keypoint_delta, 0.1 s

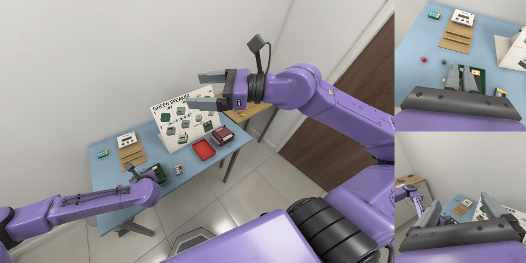R 3 184 313, -93 21 30, 27 -14 95, 94. L -257 586 269, -44 64 63, 82 0 58, 12. Base. Head -19 48. Camera 696, 0 74 67, 100 0 0

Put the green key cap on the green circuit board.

R500500500 L542506482495500495513500510
